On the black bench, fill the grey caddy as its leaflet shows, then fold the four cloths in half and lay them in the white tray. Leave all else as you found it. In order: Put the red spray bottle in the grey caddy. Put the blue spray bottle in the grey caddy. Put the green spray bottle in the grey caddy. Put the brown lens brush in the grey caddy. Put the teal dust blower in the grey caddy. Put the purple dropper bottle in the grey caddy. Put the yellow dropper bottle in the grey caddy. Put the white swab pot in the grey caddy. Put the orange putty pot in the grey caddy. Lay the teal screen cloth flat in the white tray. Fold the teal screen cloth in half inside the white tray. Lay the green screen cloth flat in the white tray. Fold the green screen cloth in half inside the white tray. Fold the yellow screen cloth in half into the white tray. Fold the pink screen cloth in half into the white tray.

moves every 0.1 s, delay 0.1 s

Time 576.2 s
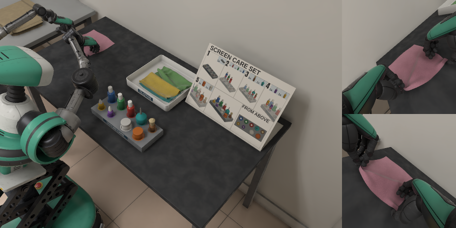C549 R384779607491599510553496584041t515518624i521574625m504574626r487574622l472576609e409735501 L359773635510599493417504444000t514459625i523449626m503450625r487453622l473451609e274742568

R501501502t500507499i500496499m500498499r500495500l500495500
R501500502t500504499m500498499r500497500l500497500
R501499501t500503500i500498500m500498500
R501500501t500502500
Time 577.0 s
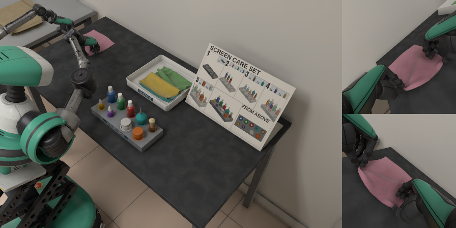C549 R385780608491599509553497585025t515528624i521567625m504569625r488565622l472567609e407736502 L359773635510599493417504444000t514459625i523449626m503450625r487453622l473451609e274742568

R501499501t500502500l500498500
R501499501
R501500502t500501500i500499500m500499500r500498500
Rt500498501i500501501m500499501r500499500
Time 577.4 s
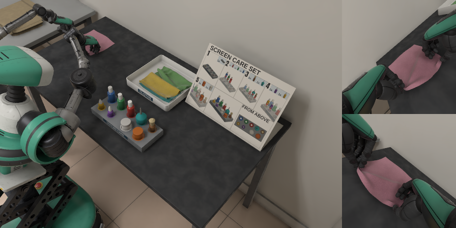C549 R385779608491599510553497584021t515530623i521566624m504567625r488564622l472565609e407736502 L359773635510599493417504444000t514459625i523449626m503450625r487453622l473451609e274742568

R500499501t500501501i500498501m500496501
R501499501i500497501
Rt500504500i500495500m500495500r500498500l500498500
R500500501i500498499m500498499r500495500l500495500
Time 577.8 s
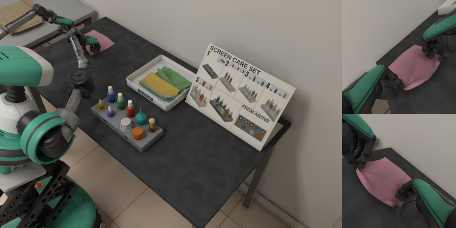C549 R386779609491599510553496584018t516531624i521564626m504564626r488563622l472565609e406736502 L359773635510599493417504444000t514459625i523449626m503450625r487453622l473451609e274742568

Rt500506499i500497499m500497499l500494500
Ri500497499r500496500
R501499500t500504499
Rt500503499m500499500
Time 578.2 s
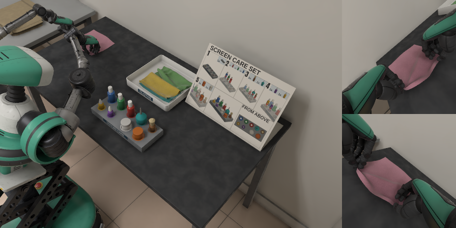C549 R386780609491599510553497585010t516536624i521560625m504561625r488558622l472559609e405736502 L359773635510599493417504444000t514459625i523449626m503450625r487453622l473451609e274742568

R501499501m500499500r500499500l501499500
R501499501i500499500m500499500
Rt499497502i500501501l501500500
Rt499499502i500498501m500496501r500501500l500501500
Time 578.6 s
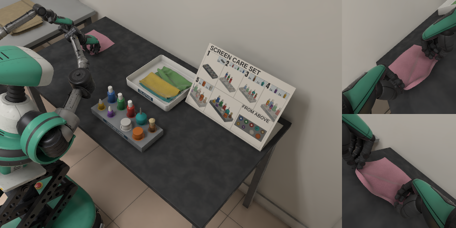C549 R386779610491599510553497584006t516538623i521558624m504560625r488556622l473558609e405736503 L359773635510599493417504444000t514459625i523449626m503450625r487453622l473451609e274742568

Rt500498501i500499501m500499501r500500499l499500500
Rt500504499i500498500m500499500r500497500l500497500
R500500500t501507498i500496499m500497499r500496500l500495500
R500500501
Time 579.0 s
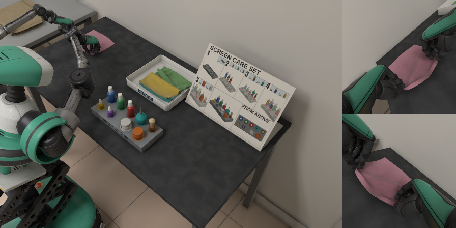C549 R386779610491599510553496584005t515538624i521557625m504558625r487555622l472557609e405736503 L359773635510599493417504444000t514459625i523449626m503450625r487453622l473451609e274742568

hold
Rr500499500
R501499500r500499500
Rt500502500
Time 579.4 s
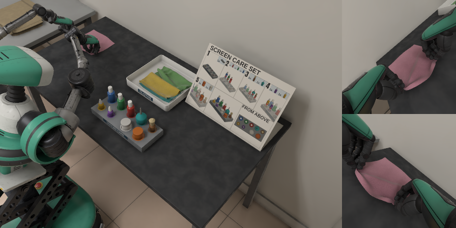C549 R386779610491599510553497585000t516542623i521555625m504555625r488552622l472554609e404737503 L359773635510599493417504444000t514459625i523449626m503450625r487453622l473451609e274742568

hold
Rr500499500
Rt499498501i500500501m500499500r500498500l500498500
Rt499501501i500497500m500496500r500495500l500496500
Ri500496500l500496500
Rt500504500i500494499m500496500l500497500
